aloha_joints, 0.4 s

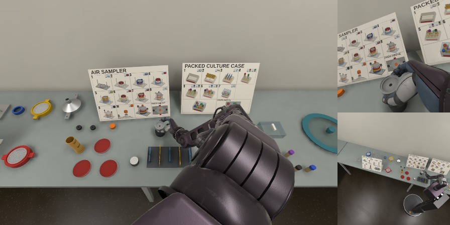R joints 9 54 -70 67 114 44 41, 415 -393 922, 76 37 -53, 43 -90 0, 46, tips 12 9 104, 19 67 105, 5 68 105, -8 33 52, -17 33 47. Torso joints 929. Base. Head -52 53. Camera 97 -63 1643, 38 -47 -80, -78 -62 0
[0.164, 0.939, -1.214, 1.176, 1.986, 0.761, 0.722, 0.57, 0.012, 0.009, 0.104, 0.019, 0.067, 0.105, 0.005, 0.068, 0.105, -0.008, 0.033, 0.052, -0.017, 0.033, 0.047, 0.929, 0.000, 0.000, 0.000, -0.901, 0.920]

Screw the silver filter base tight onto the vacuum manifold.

[0.170, 1.181, -1.235, 1.502, 1.984, 0.728, 0.657, 0.39, 0.014, 0.025, 0.103, 0.019, 0.059, 0.105, 0.005, 0.059, 0.103, -0.008, 0.033, 0.050, -0.018, 0.033, 0.044, 0.931, 0.000, 0.000, 0.000, -0.901, 0.920]
